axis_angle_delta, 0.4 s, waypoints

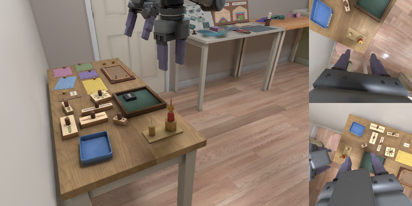R 587 -156 314, 47 11 -87, 29 -96 4, 60. L 567 -8 250, 0 0 -100, -100 -7 0, 60. Base. Camera 976 437 463, -52 -69 -50, -79 62 -3

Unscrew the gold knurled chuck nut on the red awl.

right position: 0.0 0.0 -10.4
left position: 0.1 0.1 -10.4; rotation: 0.31 0.37 0.88 0.1
base: 0.0 0.0 0.0
